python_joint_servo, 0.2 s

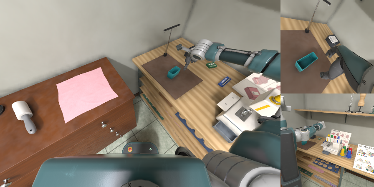R joints 104 57 -120 94 53 -56 79, 635 -327 161, 7 -2 -100, 90 -42 7, 65, tips 15 7 125, 24 87 126, 6 87 125, -10 40 66, -21 39 59. Torso joints 714. Base. Head 0 59. Camera 122 -6 619, 52 0 -86, 0 -100 0
arm.servo_j([1.809, 1.000, -2.093, 1.648, 0.926, -0.969, 1.385])
arm.gripper.move(0.065)
arm.move_thumb(0.015, 0.007, 0.125)
arm.move_index(0.024, 0.087, 0.126)
arm.move_middle(0.006, 0.087, 0.125)
arm.move_ring(-0.010, 0.040, 0.066)
arm.move_little(-0.021, 0.039, 0.059)
torso.move(0.714)
base.move(0.000, 0.000, 0.000)
head.move(-0.001, 1.027)

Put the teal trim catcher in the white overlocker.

arm.servo_j([1.806, 1.005, -2.094, 1.640, 0.929, -0.960, 1.378])
arm.move_index(0.024, 0.086, 0.126)
arm.move_middle(0.007, 0.087, 0.125)
arm.move_little(-0.021, 0.040, 0.059)
base.move(-0.006, 0.009, 0.042)
